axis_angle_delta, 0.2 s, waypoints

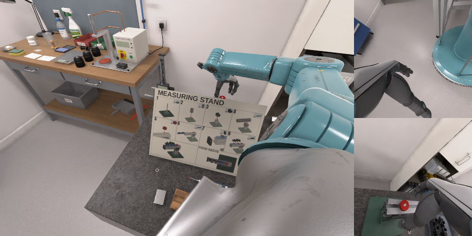R 332 -664 1026, 0 0 -100, -30 -95 0, 75, tips 15 2 124, 22 92 126, 4 92 126. L 9 325 582, -47 0 -88, -88 0 47, 96, tips 15 12 123, 21 -106 124, 4 -106 125. Base. Head -48 45. Camera 90 -60 1477, 47 -53 -71, -74 -67 0

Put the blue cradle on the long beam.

right position: -0.1 0.1 -0.4; rotation: 0.37 -0.50 0.78 0.8; gripper: 9.6; thumb: 0.0 -1.1 -0.1; index: 0.0 1.0 -0.1; middle: 0.0 1.0 -0.1
left position: 0.0 0.0 0.0
base: 0.0 0.0 0.0
head: -0.1 0.1
